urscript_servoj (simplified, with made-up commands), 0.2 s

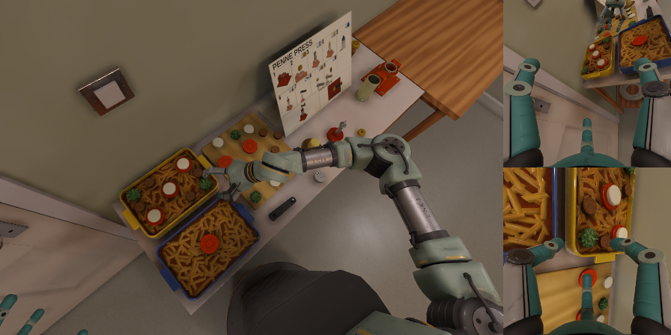R joints 78 28 -90 99 -134 57 -108, 585 10 91, 41 51 -76, 91 -24 33, 78, tips 0 -47 147, 41 24 147, -41 23 146. L joints 1 108 -32 91 -3 65 133, 442 462 247, 57 -74 -34, -81 -58 -9, 142, tips 0 82 147, 71 -41 147, -71 -41 147. Torso joints 319. Base. Camera 336 96 840, 29 -25 -92, -50 -86 7
right: servoj([1.3678, 0.4970, -1.5688, 1.7356, -2.3302, 0.9928, -1.8878])
right: rq_move(115)
right: set_thumb([0.000, -0.047, 0.147])
right: set_index([0.041, 0.024, 0.147])
right: set_middle([-0.041, 0.023, 0.146])
left: servoj([0.0228, 1.8769, -0.5571, 1.5967, -0.0608, 1.1409, 2.3288])
left: rq_move(0)
left: set_thumb([0.000, 0.082, 0.147])
left: set_index([0.071, -0.041, 0.147])
left: set_middle([-0.071, -0.041, 0.147])
set_torso([0.319])
set_base([0.000, 0.000, 0.0000])

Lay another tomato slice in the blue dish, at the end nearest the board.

right: servoj([1.3491, 0.5162, -1.5547, 1.5928, -2.2813, 0.9398, -1.9352])
right: rq_move(114)
right: set_index([0.040, 0.023, 0.147])
set_base([0.000, 0.000, 0.0001])
